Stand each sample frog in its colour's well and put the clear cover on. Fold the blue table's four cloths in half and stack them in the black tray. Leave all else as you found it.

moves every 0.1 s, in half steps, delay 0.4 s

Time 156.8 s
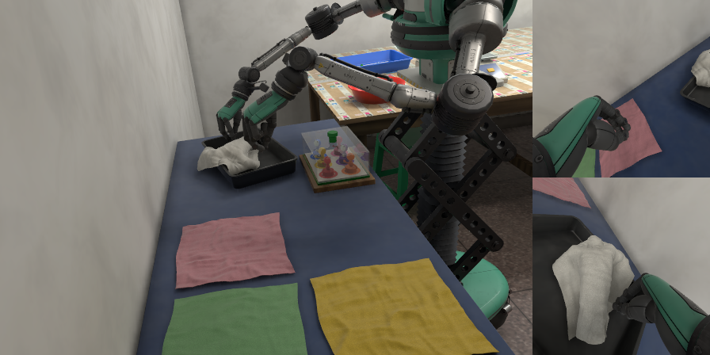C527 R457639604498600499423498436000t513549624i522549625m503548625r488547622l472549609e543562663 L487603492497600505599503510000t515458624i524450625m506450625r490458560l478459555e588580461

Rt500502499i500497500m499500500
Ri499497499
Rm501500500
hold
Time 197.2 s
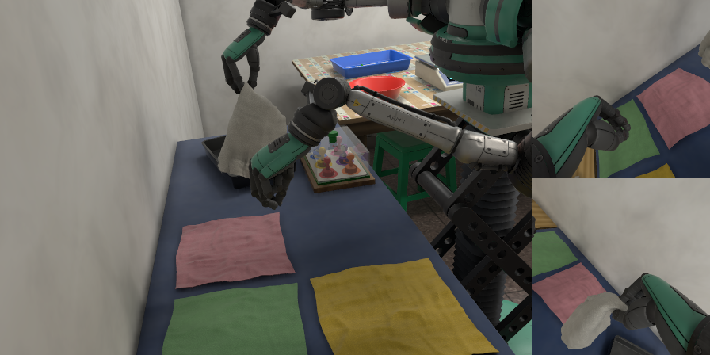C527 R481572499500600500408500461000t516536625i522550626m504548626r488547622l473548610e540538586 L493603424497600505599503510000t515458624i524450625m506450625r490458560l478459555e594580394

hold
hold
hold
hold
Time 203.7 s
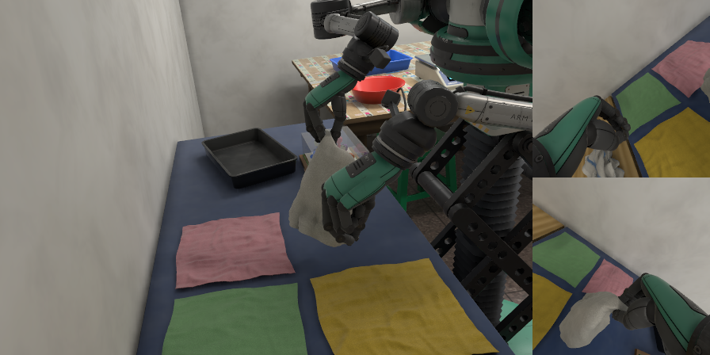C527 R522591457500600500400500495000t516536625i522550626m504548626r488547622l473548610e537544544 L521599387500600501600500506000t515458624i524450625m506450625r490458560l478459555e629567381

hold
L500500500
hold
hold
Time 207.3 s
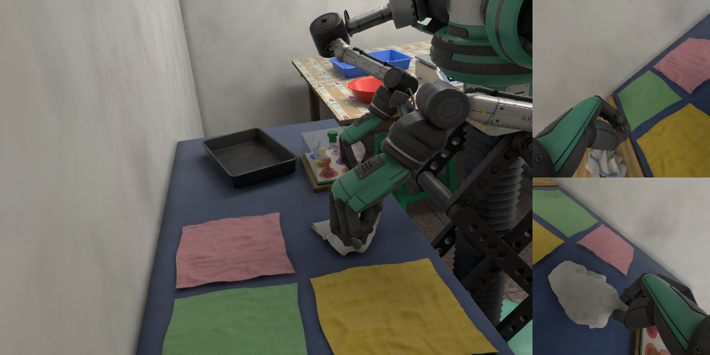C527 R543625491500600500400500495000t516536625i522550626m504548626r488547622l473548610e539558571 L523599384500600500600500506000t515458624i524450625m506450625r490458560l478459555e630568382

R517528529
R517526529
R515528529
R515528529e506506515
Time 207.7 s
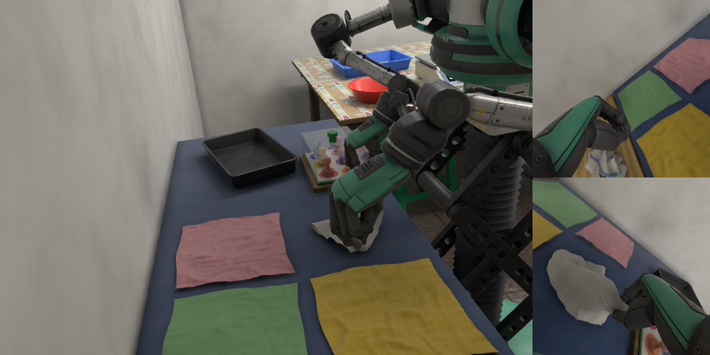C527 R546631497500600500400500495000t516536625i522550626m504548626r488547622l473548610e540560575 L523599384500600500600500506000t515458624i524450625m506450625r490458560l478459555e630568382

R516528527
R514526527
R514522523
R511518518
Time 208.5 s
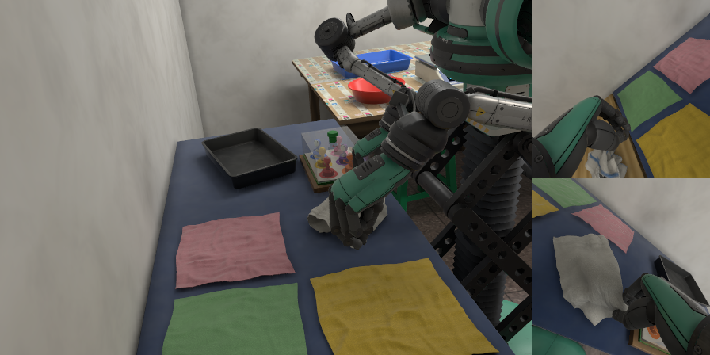C527 R553641508500600500400500495000t516536625i522550626m504548626r488547622l473548610e544564582 L523599384500600500600500506000t515458624i524450625m506450625r490458560l478459555e630568382

hold
hold
hold
hold
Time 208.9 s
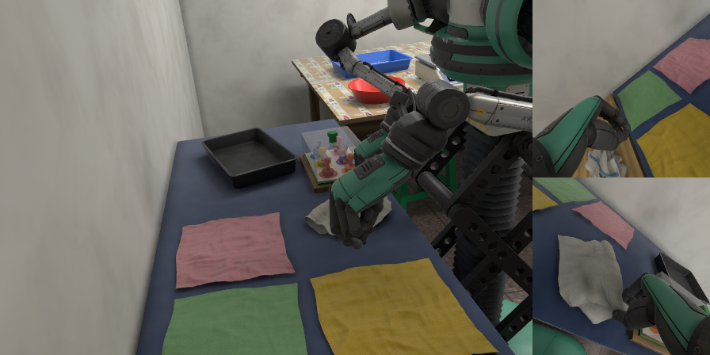C527 R554643510500600500400500495000t516536625i522550626m504548626r488547622l473548610e544565583 L523599384500600500600500506000t515458624i524450625m506450625r490458560l478459555e630568382

Rt500509497i499496499m500499499r499503500l499503500
Rt500497499i500510501m500511500r498514502l496513502
Rt499483499i500521501m500523501r499525502l497526501
Rt500478500i500528500m501531501r500523500l501524500
Rm501519499r502514498l502516499
Rm500509498r501508498l502509499
Rr500506499l501506499
hold
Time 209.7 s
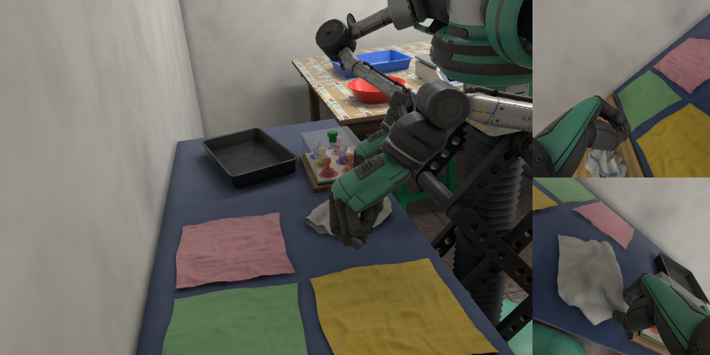C527 R554643510500600500400500495012t515532625i521559628m503560626r486561624l469562611e544565583 L523599384500600500600500506000t515458624i524450625m506450625r490458560l478459555e630568382

hold
hold
hold
hold
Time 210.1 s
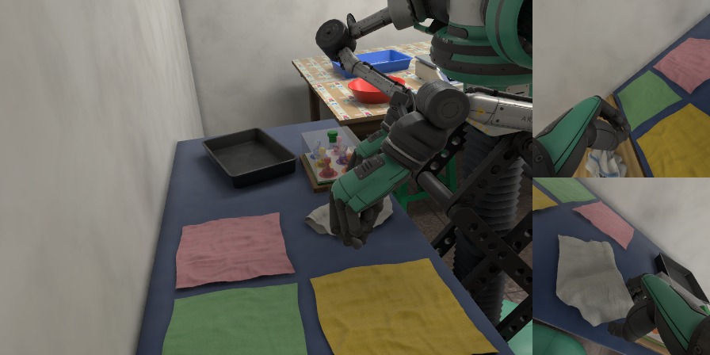C527 R554643510500600500400500495050t515515625i521579626m504579625r487578622l472581610e544565583 L523599384500600500600500506000t515458624i524450625m506450625r490458560l478459555e630568382

R500494502
R500484502
R500472500
R500464500e494480501
R500452500e491472503
R498442500
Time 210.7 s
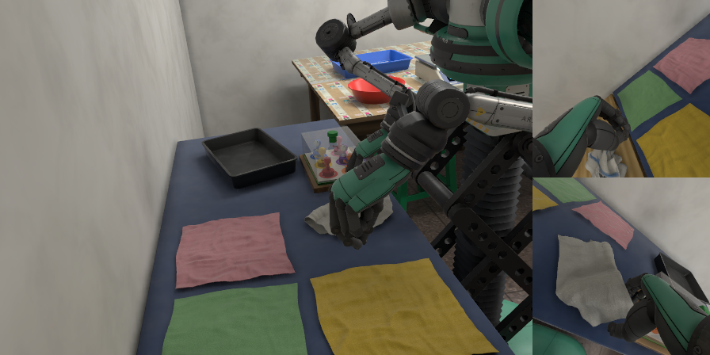C527 R554643510500600500400500495050t515514625i521579626m504580625r487580622l472582610e544565584 L523599384500600500600500506000t515458624i524450625m506450625r490458560l478459555e630568382

R496436499
R490436500
R480438501500496500500
R467444500500492500500e501454527
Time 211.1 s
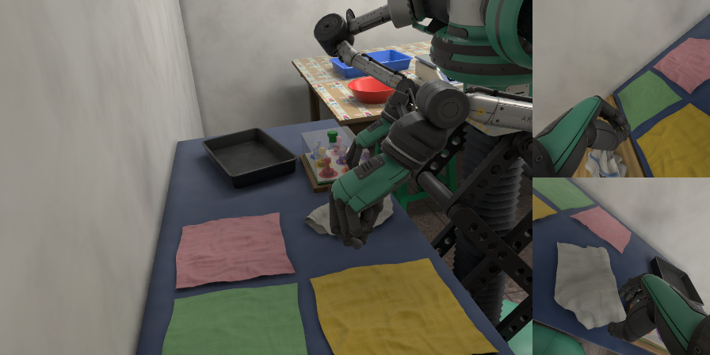C527 R554635510500600500400500495050t515514625i521579626m504580625r487580622l472582610e543561584 L523599384500600500600500506000t515458624i524450625m506450625r490458560l478459555e630568382

R455454500500488500500e504450533
R445462501500484500500e512452537
R439468502500484500500
R439470502500484502500
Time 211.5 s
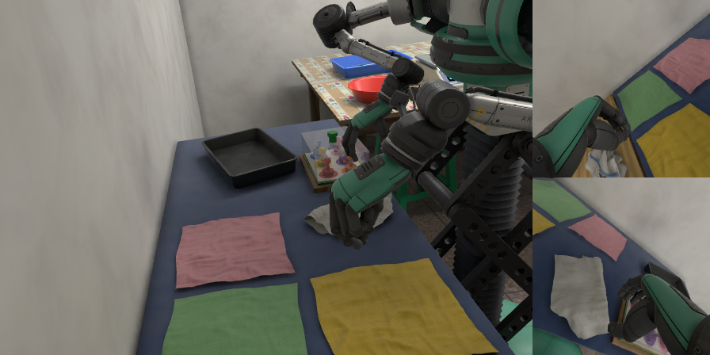C527 R551622510500600500400500494050t515514625i521579626m504580625r487580622l472582610e543555588 L523599384500600500600500506000t515458624i524450625m506450625r490458560l478459555e630568382

R441474502500486502500
R445476501500486502500
R453478500500490500500
R462482499500492500500e506480511
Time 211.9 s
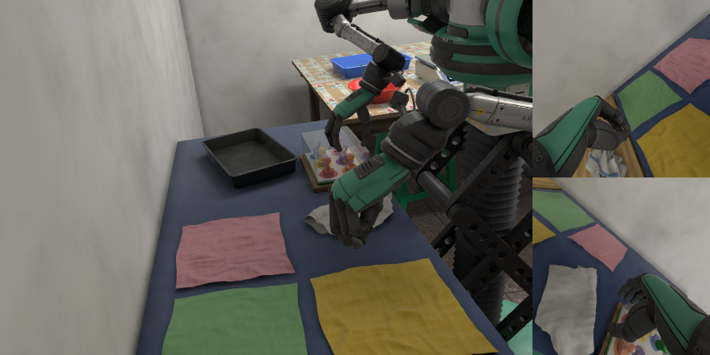C527 R540615510501600500401501484050t515514625i521579626m504580625r487580622l472582610e545546595 L523599384500600500600500506000t515458624i524450625m506450625r490458560l478459555e630568382

R473488501500494500500
R482492501500494500500
R492496501
hold
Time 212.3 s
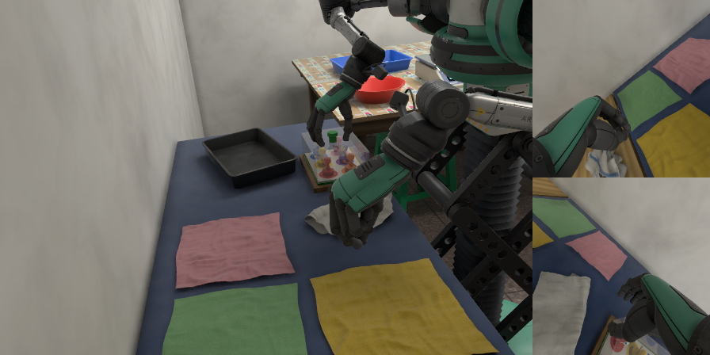C527 R530610510500600500403500475050t515514625i521579626m504580625r487580622l472582610e548542600 L523599384500600500600500506000t515458624i524450625m506450625r490458560l478459555e630568382

hold
hold
hold
Lt500499500i500499501
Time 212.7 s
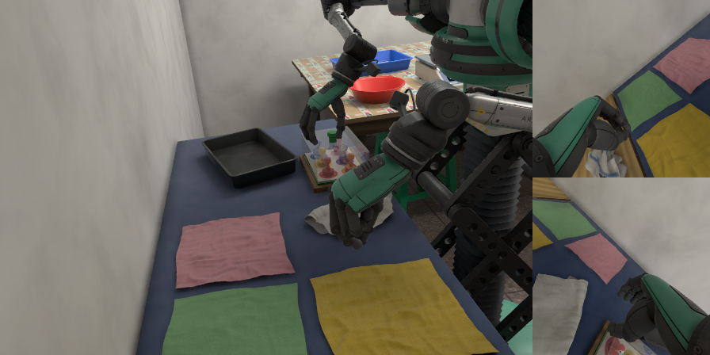C527 R527609510500600500404500472050t515514625i521579626m504580625r487580622l472582610e549539601 L523599384500600500600500506000t515458624i524450625m506450625r490458560l478459555e630568382

Lt499510503i503486504m501494502r500502504l501501501
Lt500524504i502468504m501473505r499502528l502505514
Lt500540501i500457500m499460504r496478554l501496538
Lt501535498i497461496m497455498r497446554l496464550
Lt500529495r498440530l492433530
Lt500517496i496488496l494447508
Lm500494498r501484498l496474495
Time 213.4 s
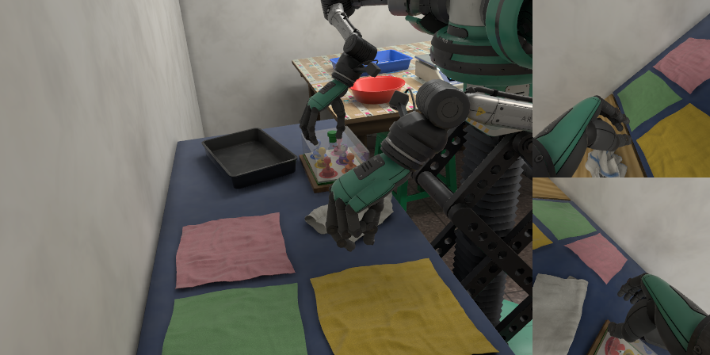C527 R527609511500600500404500472050t515514625i521579626m504580625r487580622l472582610e549539601 L523599384500600500600500506030t515475628i526427630m507433629r490463580l480464565e630568382

Lr500490498l499493497
Ll499496498
hold
hold
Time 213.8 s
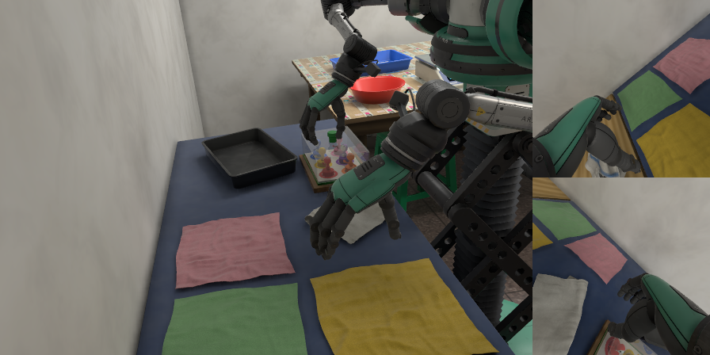C527 R527609511500600500404500472050t515514625i521579626m504580625r487580622l472582610e549539601 L523599384500600500600500506096t515510623i522397625m504396626r487401623l473402605e630568382

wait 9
R501502494500498500500
R505506485500496500500t500495500i500505500m500505500r500505500l500505500
R509512473500492500500
R510516463500490502500
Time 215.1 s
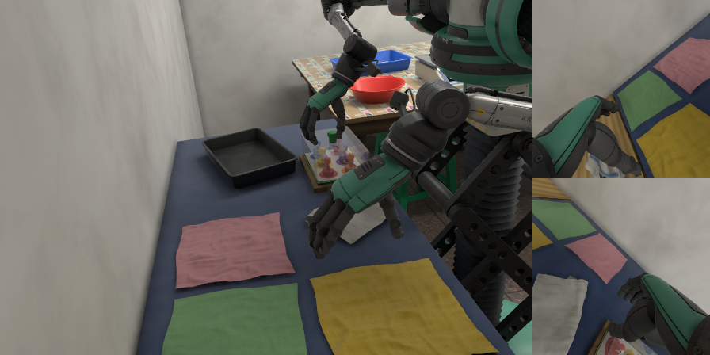C527 R527609511500600500404500472050t515514625i521579626m504580625r487580622l472582610e549539601 L523599384500600500600500506096t515512623i521398625m504393625r487393622l472397603e630568382

R514522454500486502500
R518528444500484500500e474516453
R519532434500480500500e471516442
R523534427498478502500e473518434
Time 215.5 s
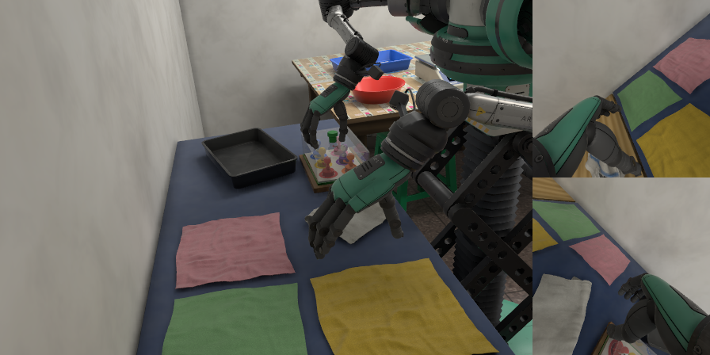C527 R528611507500600500405500469059t515510625i521583626m504584625r487584622l472587610e547540599 L523599384500600500600500506096t515512623i521398625m504393625r487393622l472397603e630568382

R525536425498478502500
R523536425498478502500
R523536425500476500500
R523536427500476502500e489524435
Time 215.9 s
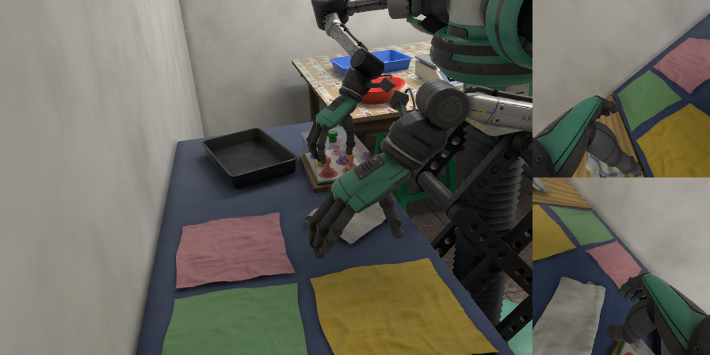C527 R531617495500600500409500457060t515509625i521584626m504585625r487584622l472587610e542543590 L523599384500600500600500506096t515512623i521398625m504393625r487393622l472397603e630568382

R519540434498476502500e494522442
R517546446498478502500
R513556458498484500500
R509560469
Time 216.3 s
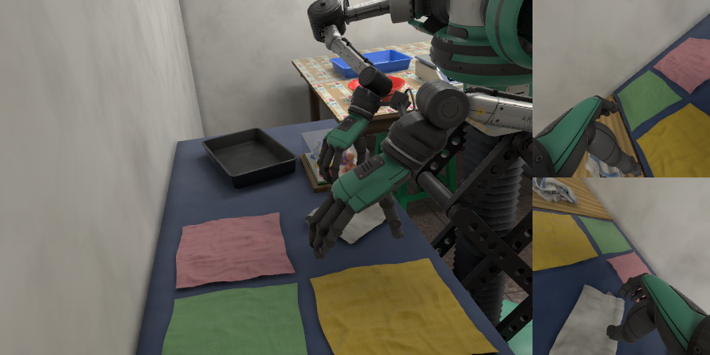C527 R535624480499600500417499444060t515509625i521584626m504585625r487584622l472587610e538549576 L523599384500600500600500506096t515512623i521398625m504393625r487393622l472397603e630568382

R505560481
R504554490e508530479
R500546498
R500536500
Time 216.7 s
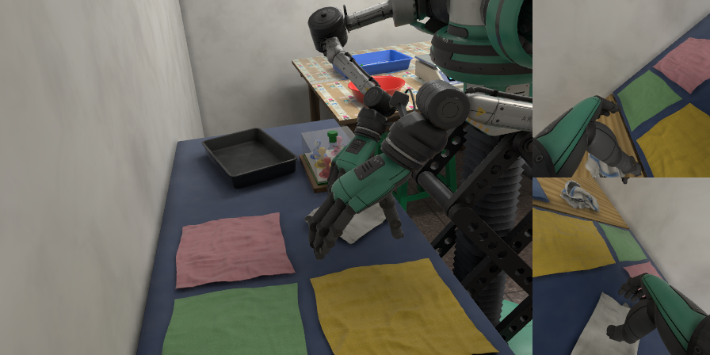C527 R538634469499600499426498433060t515509625i521584626m504585625r487584622l472587610e537554566 L523599384500600500600500506096t515512623i521398625m504393625r487393622l472397603e630568382

R500526502
R502518500
hold
R500502500
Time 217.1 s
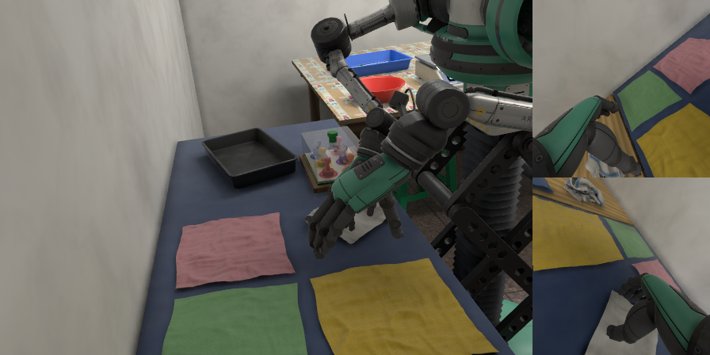C527 R539644468499600499426498433060t515509625i521584626m504585625r487584622l472587610e538561561 L523599384500600500600500506096t515512623i521398625m504393625r487393622l472397603e630568382

hold
hold
hold
hold
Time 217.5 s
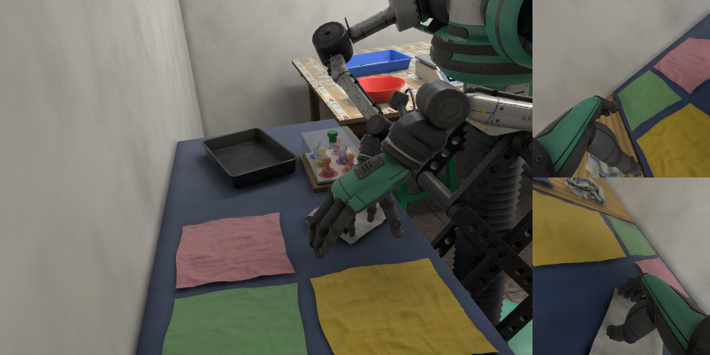C527 R539648468499600498426498433060t515509625i521584626m504585625r487584622l472587610e539563561 L523599384500600500600500506096t515512623i521398625m504393625r487393622l472397603e630568382

R500502500
R500506500
R500508500
R500508500
R500508500
R502508500
R500508500
R500508500
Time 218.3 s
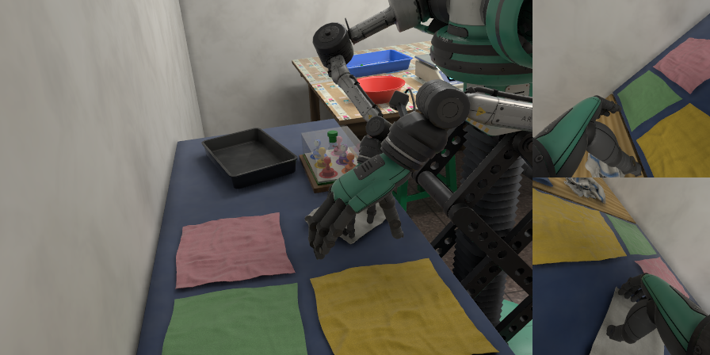C527 R539649468498600498426498433060t515509625i521584626m504585625r487584622l472587610e539564561 L523599384500600500600500506096t515512623i521398625m504393625r487393622l472397603e630568382

R500508500
R500506500
R500508502
hold
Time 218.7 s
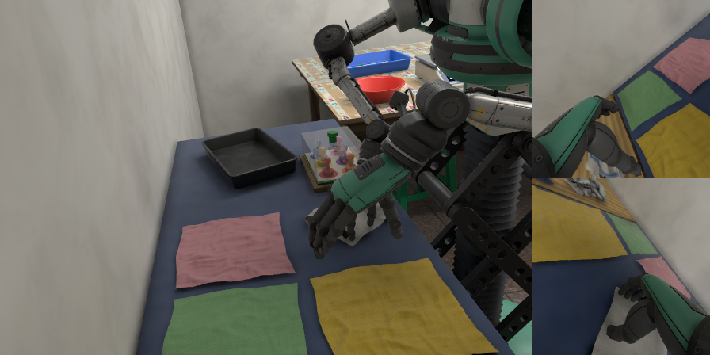C527 R539650467499600498426498433060t515509625i521584626m504585625r487584622l472587610e540565561 L523599384500600500600500506096t515512623i521398625m504393625r487393622l472397603e630568382

R502506502
Rt501501499
hold
hold
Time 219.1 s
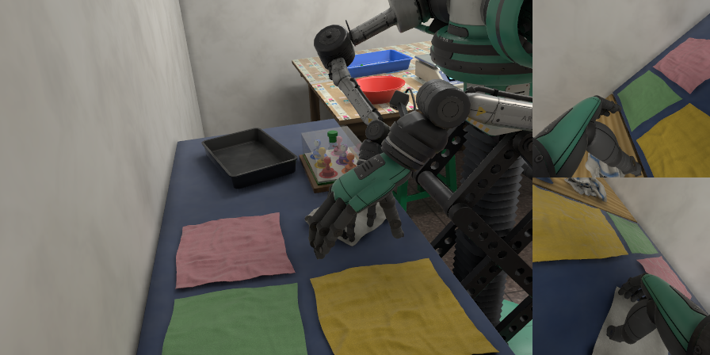C527 R539651467499600498426498433060t515509625i521584626m504585625r487584622l472587610e540565560 L523599384500600500600500506096t515512623i521398625m504393625r487393622l472397603e630568382

hold
Rt501501501
Rm501499500
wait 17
Rt502501501
hold
hold
Rt501500500i500501500
Rt501504500i500499500m500499500r500495500l500494500 L500500500
Rt501509499i500496499m500497499
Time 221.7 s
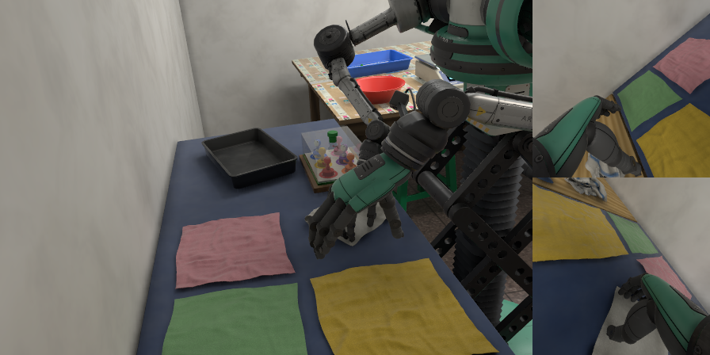C527 R539651467499600499426498433060t515509625i521584626m505584625r487584622l472587610e540565560 L523599384500600500600500506096t515512623i521397625m504393625r487393622l472397603e630568382

Rt501514499i500493500m500496500
Rt501511499i500495500r500497500l500498499
Rt501508499m500497500r500496500l500497500
R496506499502500500500t501507500r500495500l500496500
Rt501506500m499498500
Rt501505500l500498500
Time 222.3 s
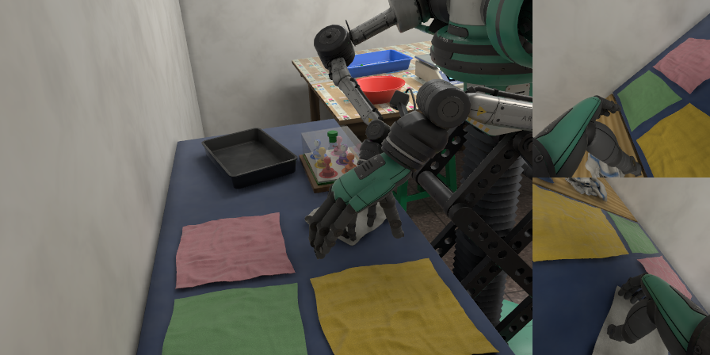C527 R539651468499600499426499433055t514511624i521580625m505581625r487580622l472581610e540565560 L523599385500600500600500506096t515512623i521397625m504393625r487393622l472397603e630568382

R498506500500502500500r500498500l500498500
Rt501504500i500501500
hold
hold
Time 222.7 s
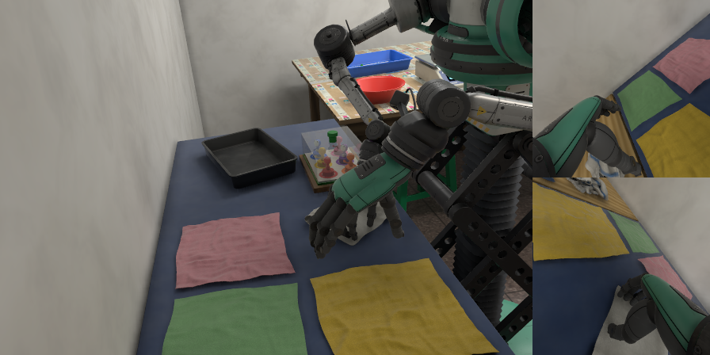C527 R539651468500600500426500433051t514512624i521577625m504578625r487575622l472577609e540565560 L523599385500600500600500506096t515512623i521397625m504393625r487393622l472397603e630568382

hold
Rt501504500
hold
Rt501503500
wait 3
Rt501505500i500501500
Rt501509500i500499500m500498500
Rt501513499i500496500m500497500
Rt502514499
Rm500498500r500499500l501499500
Rt501512498i500495499m500497499r500497500l501497500
Rt501511498i500494499r500497500l500497500
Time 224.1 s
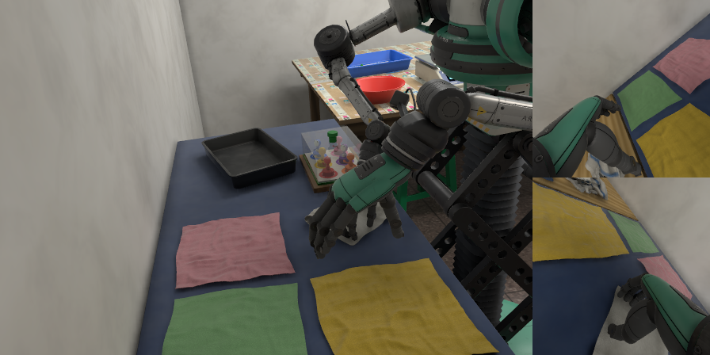C527 R539651467500600500425500433050t514512624i521577625m504577625r487573622l472575609e540565560 L523599385500600500600500506096t515512623i521396625m504393625r487393622l472397603e630568382

Rt501510499m500497500r500497500l500497500
hold
Rt501506499i499495499m500498500r500498500l500498500
Rt501506499i500495500m500497500r500498500l500497500
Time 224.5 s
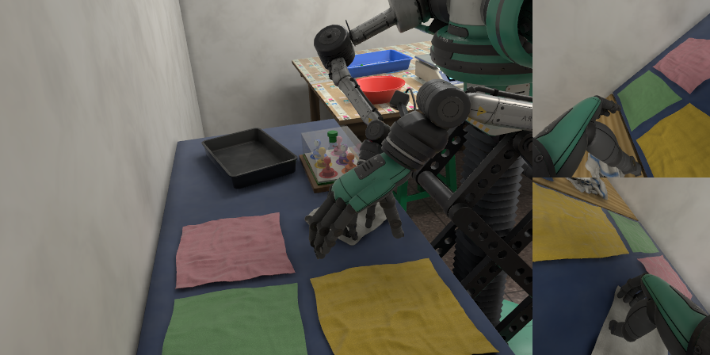C527 R539651467500600500425500433040t515519624i521575625m504574625r487572622l473574609e540565560 L523599385500600500600500506096t515512623i521396625m504393625r487393622l472397603e630568382

Rt501506499i500496500r500498500
Rt501506499r500498500l500498500
Rt500506499i500496500m500498500r500497500l500498500
Rm500498500l500498500
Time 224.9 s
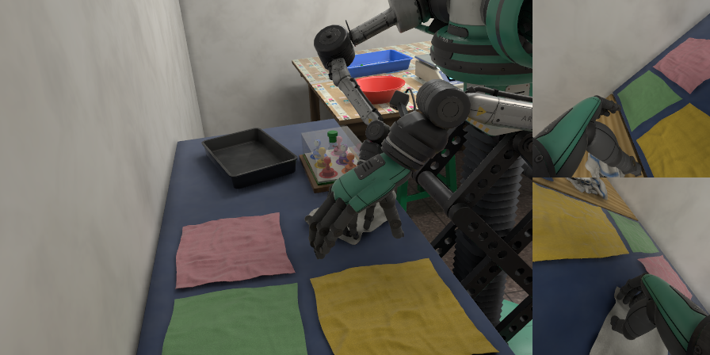C527 R539651467500600500425500433031t515525623i521571625m504571625r487569622l472571609e540565560 L523599385500600500600500506096t515512623i521396625m504393625r487393622l472397603e630568382

Rt500504500i500497500m500498500r500498500l500498500
Rt500503500i500496499m500497500r500498500l500497500
Rt500503500r500498500
Rt500503500i500495499m500497500r500497500l500497500
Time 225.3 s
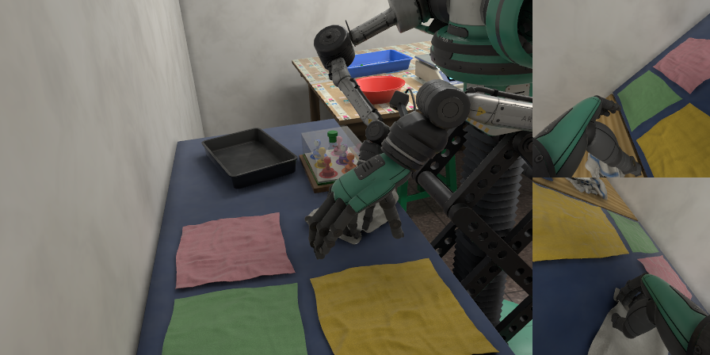C527 R539651467499600500425499433022t516530623i521567625m504568625r487566622l472568609e540565560 L523599384500600500600500506096t515512623i521396625m504393625r487393622l472397603e630568382

hold
Rt500502500i500494500m500498500r500498500l500498500
Rt500502499i500494499r500498500
Rt500503499m500498500r500498500l500498500
Ri499494499m500498500r500498500
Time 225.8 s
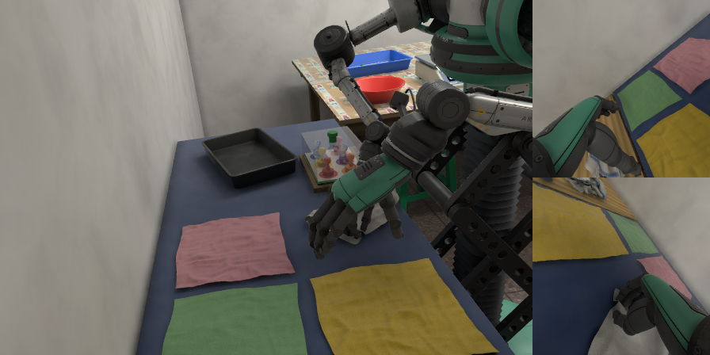C527 R538651467499600500425499434014t516536623i521566625m504564625r487561622l472563609e540566560 L523599384500600500600500506096t515512623i521396625m504393625r487393622l472397603e630568382

hold
Rm500498500l500499500
R501506504t500501500i500494499r500499500l500498500
Rt500502500
Rm500499500r500498500
Ri500494499m500498500l501499500
Rt500501500
Rt500502500i500493498r500499500l500498500
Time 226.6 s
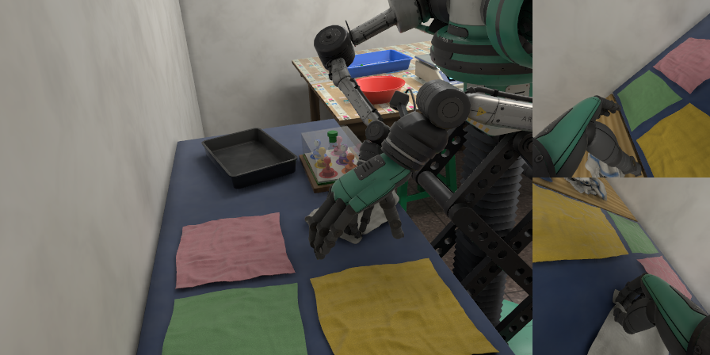C527 R538651467499600499425499433007t516539622i521563625m504560625r487558622l472559609e540566560 L523599384500600500600500506096t515512623i521396625m504393625r487393622l472397603e630568382

Rm500498500r500498500
Rt500502500i499493498
Rl500499500
Ri499494498m500499499r500499500
Rt500502499i500494499m500498499r500499500l500499500
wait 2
Rr500499500l500499500
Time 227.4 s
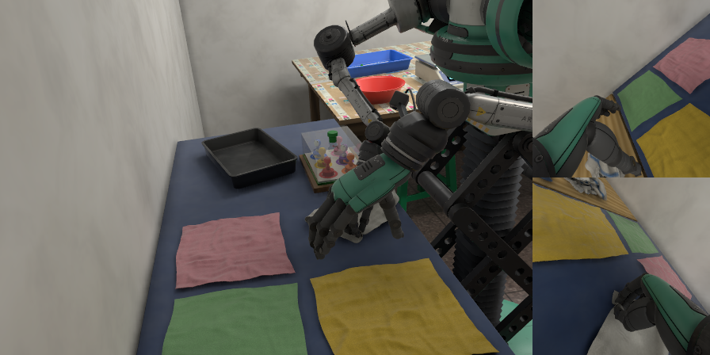C527 R538651467499600499425499433001t516542622i521559625m504557625r487554622l472556609e540566560 L523599384500600500600500506096t515512623i521396625m504393625r487393622l472397603e630568382

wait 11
R502502502t500504499i500494498
R504504503t500505499m500498500e505514507
Re508520512
Rt500506498i499494498
Rm501497499r500499500l501499500
R502504502
Rt501506498
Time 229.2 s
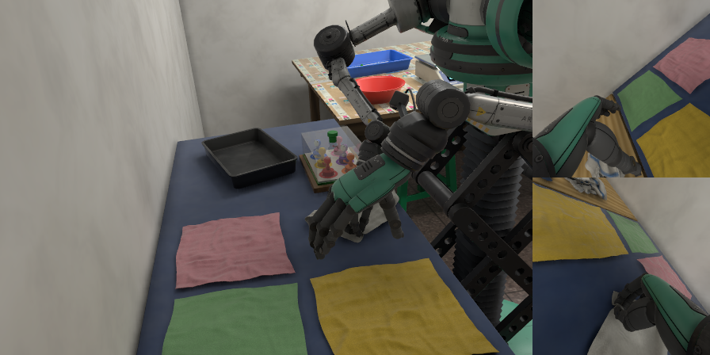C527 R538651467499600500425499433000t516542622i521557625m504556625r487553622l472555609e540566560 L523599384500600500600500506096t515512623i521396625m504393625r487393622l472397603e630568382

hold
hold
hold
Ri500493498
hold
